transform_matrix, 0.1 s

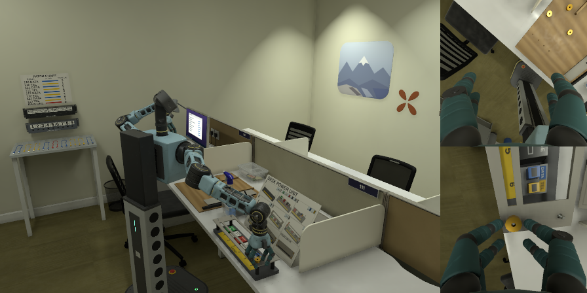R -32 -736 840, 0 0 -100, 89 -45 0, 30, tips 19 -23 131, 19 23 131, -19 23 131, -19 -23 131. L 308 321 1127, 0 1 -100, 34 -94 -1, 112, tips 19 66 131, 19 -66 131, -19 -66 131, -19 66 131. Base. Camera -949 -1442 1672, 68 68 -28, 70 -71 -2
right matrix: 0.454 0.891 0.003 -0.032 0.891 -0.454 0.002 -0.736 0.004 0.002 -1.000 0.840; gripper: 0.030; thumb: 0.019 -0.023 0.131; index: 0.019 0.023 0.131; middle: -0.019 0.023 0.131; ring: -0.019 -0.023 0.131
left matrix: 0.940 0.342 0.002 0.308 0.342 -0.940 0.006 0.321 0.004 -0.005 -1.000 1.127; gripper: 0.112; thumb: 0.019 0.066 0.131; index: 0.019 -0.066 0.131; middle: -0.019 -0.066 0.131; ring: -0.019 0.066 0.131
base: 0.000 0.000 0.000

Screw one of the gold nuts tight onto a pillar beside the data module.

right matrix: -0.225 0.974 0.001 -0.019 0.974 0.225 0.005 -0.738 0.004 0.002 -1.000 0.840
left matrix: 0.940 0.342 0.002 0.308 0.342 -0.940 0.007 0.322 0.004 -0.006 -1.000 1.127
